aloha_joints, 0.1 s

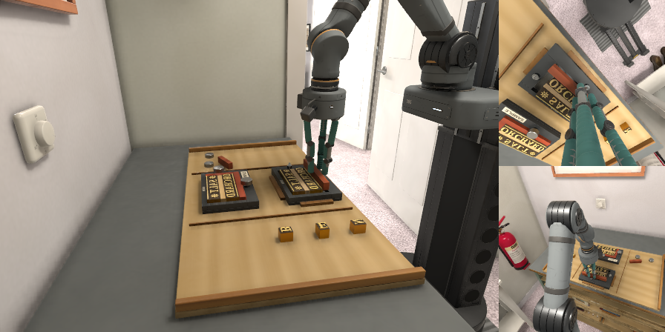R joints -47 37 36 110 -14 39 93, 519 169 872, 0 -4 -100, -100 -1 0, 25. Torso joints 754. Base. Camera 799 900 1182, -13 -92 -37, -99 15 -3
[-0.821, 0.639, 0.635, 1.922, -0.240, 0.683, 1.624, 0.20, 0.754, 0.000, 0.000, 0.000]

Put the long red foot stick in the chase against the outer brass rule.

[-0.823, 0.641, 0.650, 1.918, -0.239, 0.669, 1.632, 0.15, 0.754, 0.000, 0.000, 0.000]
